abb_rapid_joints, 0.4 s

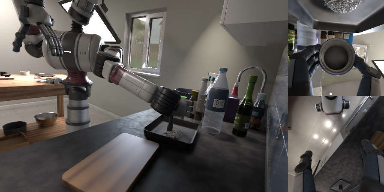R joints 152 -3 45 85 -20 -72 -41, 460 27 308, 0 0 -100, 0 100 0, 126, tips 0 -75 145, 23 74 147, 0 74 147, -23 74 147. L joints 84 0 -78 53 19 -97 18, 403 590 125, -87 39 -30, -41 -91 0, 81, tips 0 51 145, 23 -46 146, 0 -47 146, -23 -42 147. Torso joints 254. Camera 1044 422 304, -98 2 -22, 0 100 10
T_ROB_R: MoveAbsJ [152.0,-3.4,45.4,84.9,-19.5,-72.1,-41.4], vmax, fine, tool0;
T_ROB_R: g_MoveTo 126.1;
T_ROB_R: Set_thumb [0.0,-75.3,145.1];
T_ROB_R: Set_index [23.0,73.6,146.7];
T_ROB_R: Set_middle [0.0,73.6,146.7];
T_ROB_R: Set_ring [-23.0,73.6,146.7];
T_ROB_L: MoveAbsJ [84.2,-0.2,-77.5,52.9,18.7,-96.8,17.7], vmax, fine, tool0;
T_ROB_L: g_MoveTo 80.8;
T_ROB_L: Set_thumb [0.0,51.4,145.2];
T_ROB_L: Set_index [23.0,-45.5,146.5];
T_ROB_L: Set_middle [0.0,-47.0,146.4];
T_ROB_L: Set_ring [-23.0,-42.4,146.7];
Set_torso [253.6];

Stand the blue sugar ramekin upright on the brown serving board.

T_ROB_R: MoveAbsJ [152.1,-3.4,45.4,85.0,-19.5,-72.1,-41.4], vmax, fine, tool0;
T_ROB_L: MoveAbsJ [97.0,-4.5,-74.0,70.9,30.9,-82.5,10.4], vmax, fine, tool0;
T_ROB_L: g_MoveTo 66.1;
T_ROB_L: Set_thumb [0.0,21.3,141.5];
T_ROB_L: Set_index [23.0,-27.2,144.7];
T_ROB_L: Set_middle [0.0,-28.5,145.0];
T_ROB_L: Set_ring [-23.0,-26.2,144.9];
